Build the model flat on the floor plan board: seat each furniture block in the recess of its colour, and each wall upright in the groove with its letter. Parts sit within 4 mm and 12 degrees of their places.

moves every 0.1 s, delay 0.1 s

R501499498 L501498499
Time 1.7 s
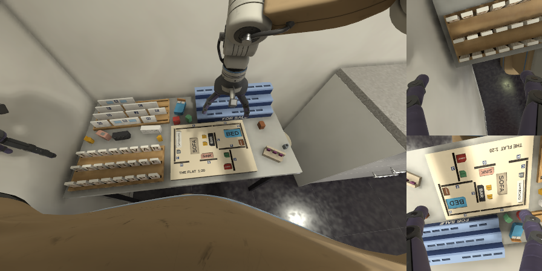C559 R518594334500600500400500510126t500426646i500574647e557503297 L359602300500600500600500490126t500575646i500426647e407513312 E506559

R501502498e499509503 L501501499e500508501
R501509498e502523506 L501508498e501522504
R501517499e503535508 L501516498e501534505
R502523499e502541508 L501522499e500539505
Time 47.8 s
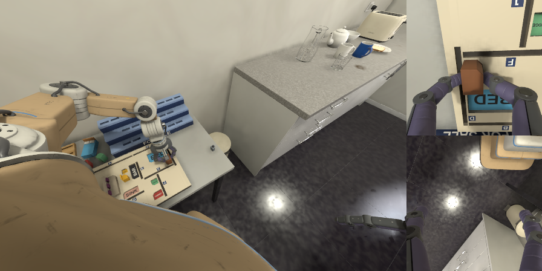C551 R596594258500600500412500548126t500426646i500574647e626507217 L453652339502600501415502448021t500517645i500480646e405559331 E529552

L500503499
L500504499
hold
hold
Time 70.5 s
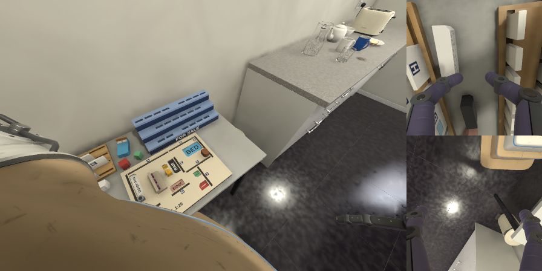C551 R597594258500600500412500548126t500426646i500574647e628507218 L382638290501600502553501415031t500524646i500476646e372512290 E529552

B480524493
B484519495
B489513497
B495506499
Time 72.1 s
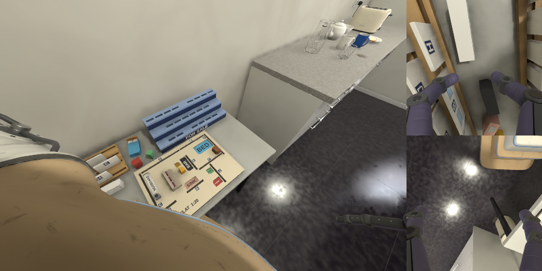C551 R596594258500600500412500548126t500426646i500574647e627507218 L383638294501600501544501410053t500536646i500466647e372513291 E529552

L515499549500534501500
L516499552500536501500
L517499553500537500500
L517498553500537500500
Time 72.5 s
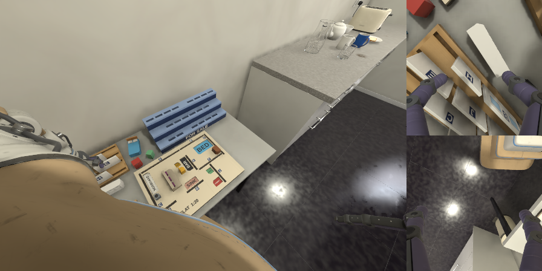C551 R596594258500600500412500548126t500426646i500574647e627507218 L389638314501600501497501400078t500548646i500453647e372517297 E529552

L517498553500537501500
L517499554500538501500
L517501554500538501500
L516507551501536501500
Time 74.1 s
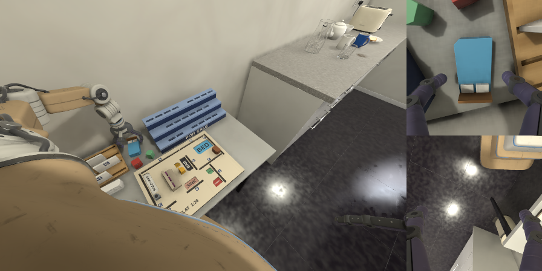C551 R596594258500600500412500548126t500426646i500574647e627507217 L403651362500600500408500462077t500547646i500453647e386555318 E529552

L500514499t500495500i500505500
L500511499501499500500t500496500i500505500
L500506498t500496500i500505500
L501502498t500495500i500505500
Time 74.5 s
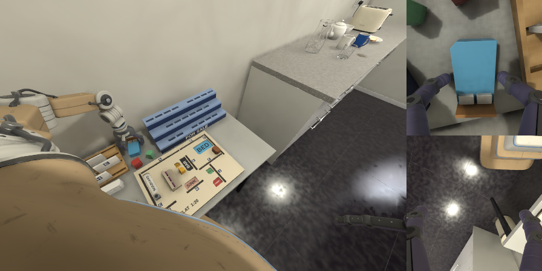C552 R596594258500600500412500548126t500426646i500574647e627507217 L403658361500600500408500461062t500539646i500460647e388559318 E529552

Lt500495500i500505500
Lt500495500i500505500
Lt500499500i500505500
Lt500499500i500502500
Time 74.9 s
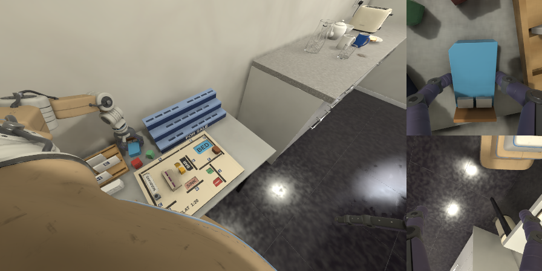C551 R596594258500600500412500548126t500426646i500574647e627507217 L403659361500600501408500461054t500535646i500465647e388559319 E529552

Lt500488497i500517496
L500498499t500476493i500533489
Lt500469489i500543482
Li500542483
Lt500470490i500543483
Li500543482
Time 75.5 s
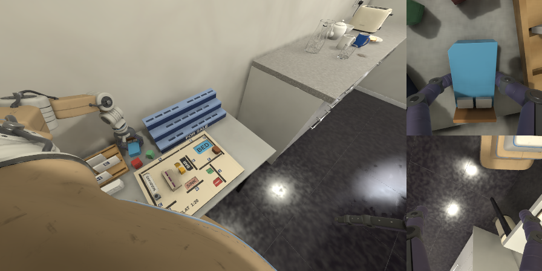C552 R596594258500600500412500548126t500426646i500574647e627507217 L403659361500600501408500461049t500532645i500467646e388559319 E529552

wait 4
L501497498
hold
hold
L500498499
hold
L500494499
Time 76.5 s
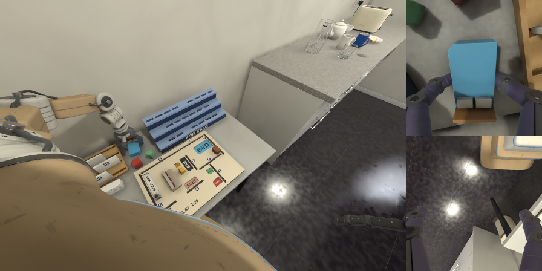C551 R596594258500600500412500548126t500426646i500574647e627507217 L403658361500600501408500461049t500532645i500467646e388559318 E529552

L500488499
L500477498
L500463498
L501454498
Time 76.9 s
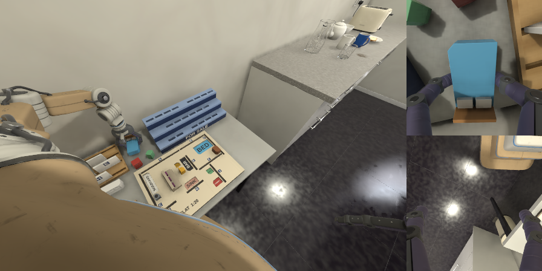C552 R596594258500600500412500548126t500426646i500574647e627507217 L403652361500600501408500461049t500532645i500467646e387556318 E529552

L502448499500501500500
L506454499499502500500
L510465499499504500500
L513473499500505500500e503491506
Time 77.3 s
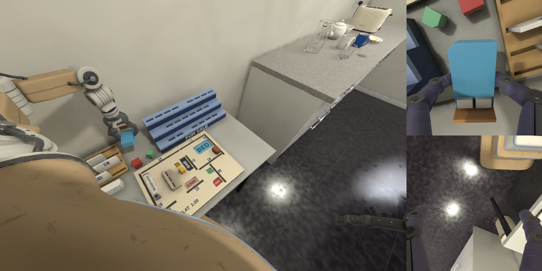C551 R596594258500600500412500548126t500426646i500574647e627507217 L405633361500600501407500463049t500532645i500467646e383547317 E529552

L514475499500505500500e504487508
L523478499500509500500e507484511
L534483499500514500500e513487516
L544486500500517500500e520491521
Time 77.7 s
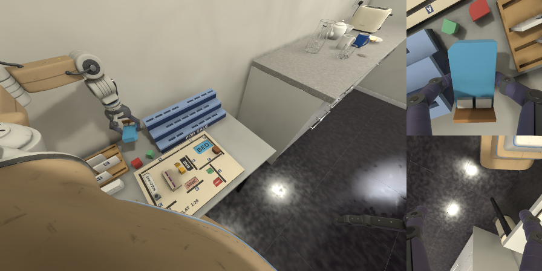C551 R596594258500600500412500548126t500426646i500574647e627507217 L416623361500600501403500478049t500532645i500467646e385540321 E529552

L553492500500520500500e528494526
L560498500500523500500e537492531
L563502500500525500500e543488530
Re500500500 L562508500500525499500e549487528
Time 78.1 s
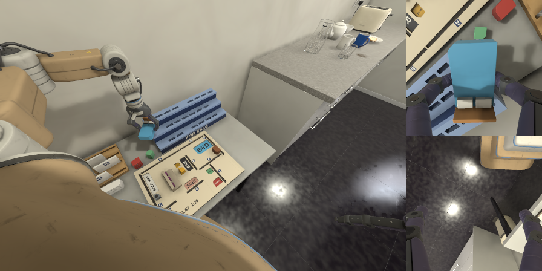C552 R596594258500600500412500548126t500426646i500574647e627507217 L440623362499600501401499510049t500532645i500467646e400537332 E529552

L562516500500525499500e554493527
L561525500500524500500e559506522
L562532500500524499500
L561537500500524499500
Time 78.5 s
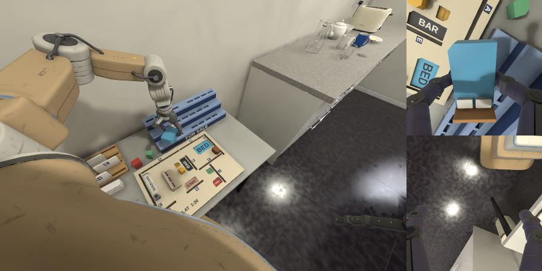C552 R596594257500600500412500548126t500426646i500574647e626506217 L463631363499600500409499541049t500532645i500467646e417535340 E529552

L560538499501524499500
L556536499501522499500
L549532499501519499500
L538524499501515499500
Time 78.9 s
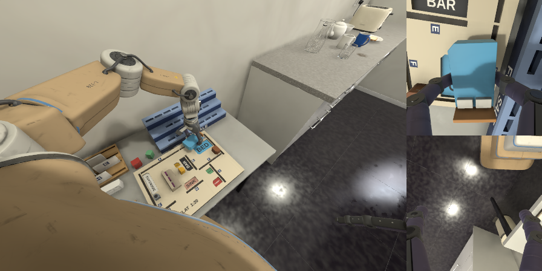C552 R596594257500600500412500548126t500426646i500574647e626506217 L490648363500600500430500571049t500532645i500467646e450548341 E529552

L525515499501510499500
L513507499500505499500
L504502499500502499500
hold
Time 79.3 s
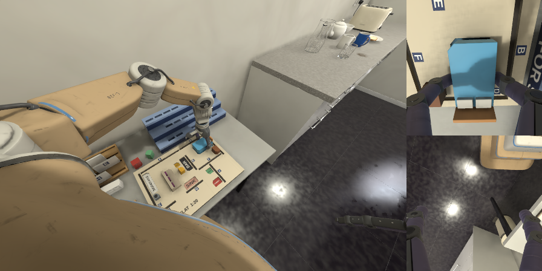C552 R596594257500600500412500548126t500426646i500574647e626506217 L497653363501600500438500578049t500532645i500467646e459551338 E529552

hold
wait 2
L498498499
L497499499
hold
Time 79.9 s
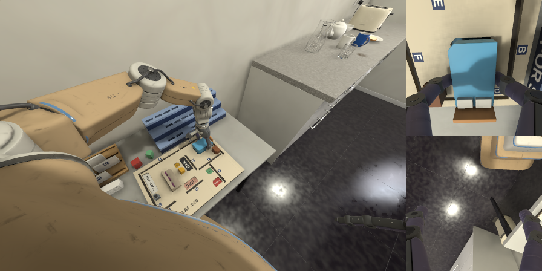C552 R596594257500600500412500548126t500426646i500574647e626506217 L497653363501600501438500578049t500532645i500467646e459552338 E529552

hold
hold
L499497497
L500497495501500500500
hold
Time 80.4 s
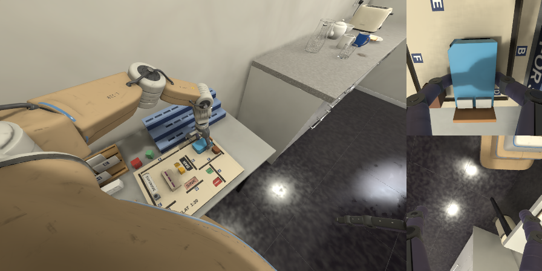C552 R596594257500600500412500548126t500426646i500574647e626506217 L497653363501600501438500578049t500532645i500467646e458552338 E529552

L500498498
hold
hold
L499499499499501499500
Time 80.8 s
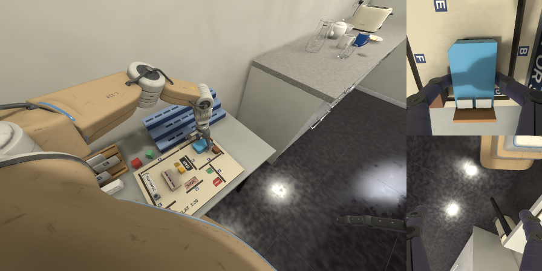C552 R596594257500600500412500548126t500426646i500574647e626506217 L497653362501600501438499578049t500532645i500467646e458551338 E529552

hold
L499500499
L499501499
L499502499
